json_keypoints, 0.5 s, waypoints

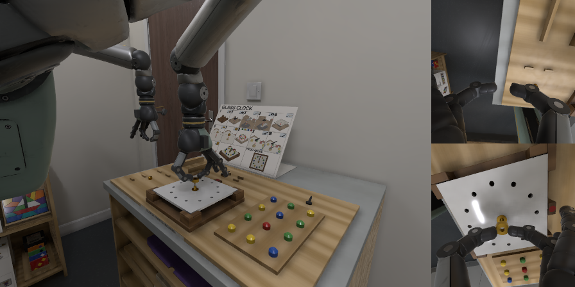R 433 -34 79, 1 0 -100, 99 -15 1, 14, tips 0 -18 129, 23 90 138, 0 14 131, -23 90 138. L 486 324 126, 0 -1 -100, 7 -100 1, 18, tips 0 19 129, 23 -103 129, 0 -17 130, -23 -102 129. Base. Camera 93 -452 303, 69 69 -22, 71 -71 0
{"right": {"points": [432.0, -33.5, 199.1, 415.8, -31.4, 79.0, 449.8, -36.5, 79.3], "thumb": [0.0, -17.9, 128.7], "index": [23.0, 90.2, 138.3], "middle": [0.0, 14.2, 130.7], "ring": [-23.0, 90.1, 138.3]}, "left": {"points": [486.0, 325.1, 245.6, 486.8, 305.4, 125.7, 484.3, 343.3, 125.5], "thumb": [0.0, 19.1, 129.0], "index": [23.0, -102.6, 129.0], "middle": [0.0, -16.6, 130.2], "ring": [-23.0, -102.3, 129.3]}, "base": [0.0, 0.0, 0.000]}

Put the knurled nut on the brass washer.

{"right": {"points": [431.7, -34.0, 186.1, 422.4, -33.0, 66.0, 442.7, -36.0, 66.1], "thumb": [0.0, -15.9, 127.6], "index": [23.0, 89.9, 138.7], "middle": [0.0, 10.5, 129.2], "ring": [-23.0, 89.8, 138.8]}, "left": {"points": [485.7, 325.3, 245.9, 486.5, 305.7, 126.0, 484.0, 343.4, 125.8], "thumb": [0.0, 19.0, 129.0], "index": [23.0, -102.7, 128.9], "middle": [0.0, -16.1, 130.4], "ring": [-23.0, -102.9, 128.7]}, "base": [-0.1, 0.1, 0.000]}
